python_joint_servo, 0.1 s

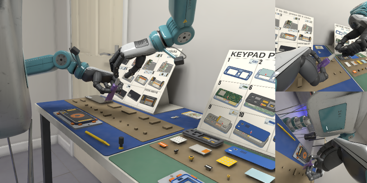R joints 111 10 -145 74 -165 -70 -169, 429 -11 175, 0 62 -79, -94 27 22, 20, tips 15 29 124, 24 64 125, 7 64 125. L joints 12 29 -33 117 34 -42 59, 429 36 100, 1 -80 -60, -100 -1 0, 6, tips 19 -32 106, 19 -61 108, 6 -45 63. Torso joints 336. Base. Camera 33 -585 252, 62 77 -19, 78 -62 4
right.servo_j([1.938, 0.176, -2.531, 1.292, -2.880, -1.224, -2.957])
right.gripper.move(0.020)
right.move_thumb(0.015, 0.029, 0.124)
right.move_index(0.024, 0.064, 0.125)
right.move_middle(0.007, 0.064, 0.125)
left.servo_j([0.203, 0.510, -0.577, 2.045, 0.599, -0.739, 1.028])
left.gripper.move(0.006)
left.move_thumb(0.019, -0.032, 0.106)
left.move_index(0.019, -0.061, 0.108)
left.move_middle(0.006, -0.045, 0.063)
torso.move(0.336)
base.move(0.000, 0.000, 0.000)

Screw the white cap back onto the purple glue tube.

right.servo_j([1.909, 0.166, -2.520, 1.273, -2.878, -1.216, -2.971])
right.move_index(0.024, 0.064, 0.126)
right.move_middle(0.006, 0.064, 0.126)
left.gripper.move(0.000)
left.move_thumb(0.020, -0.043, 0.100)
left.move_index(0.021, -0.047, 0.100)
left.move_middle(0.006, -0.045, 0.062)
